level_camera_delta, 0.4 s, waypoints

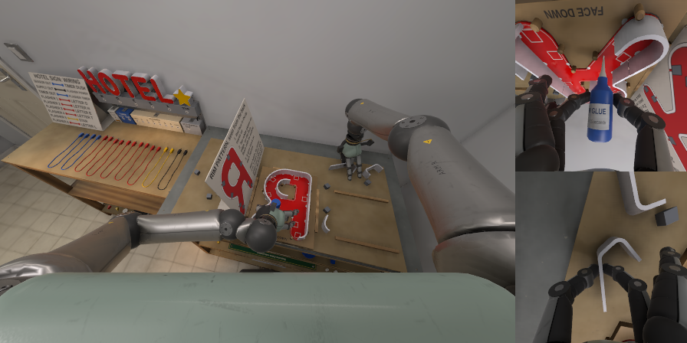R 426 682 521, 17 98 -6, 19 -9 -98, 0, tips 0 -11 145, 23 89 140, 0 7 147, -23 88 140. L 62 616 253, 23 77 59, -93 0 37, 27, tips 0 24 144, 23 -78 145, 0 -21 147, -23 -78 145. Base. Head 0 55. Camera 729, 0 82 57, 100 0 0

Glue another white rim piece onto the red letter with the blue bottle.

R499464500500500500499t500508497i500495503m500489495r500496502 L500509499500500500486t500492498i500500500m500514495r500500500 B500500500
